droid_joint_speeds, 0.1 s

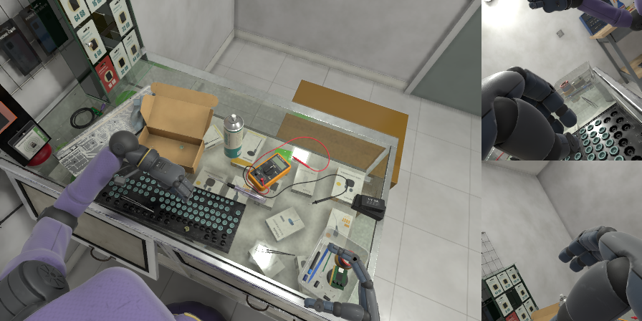R joints 40 19 -6 121 -93 60 -134, 445 -89 328, -24 96 -12, 89 27 37, 83, tips 17 -11 104, 26 92 107, 7 92 107. L joints 16 45 12 115 104 -82 -39, 408 284 127, 9 -46 -89, -36 81 -46, 7, tips 17 -29 106, 26 -52 106, 7 -52 106. Torso joints 343. Camera 277 -20 855, 38 32 -87, 70 -72 4

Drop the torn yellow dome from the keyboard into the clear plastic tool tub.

[0.00, 0.00, 0.00, 0.00, 0.00, 0.00, 0.00, 0.00, 0.000, 0.000, 0.000, 0.000, 0.000, 0.000, 0.000, 0.000, 0.000, 0.04, 0.09, -0.26, 0.06, -0.15, -0.15, -0.20, 0.92, 0.000, 0.000, 0.000, 0.000, 0.000, 0.000, 0.000, 0.000, 0.000, 0.000]
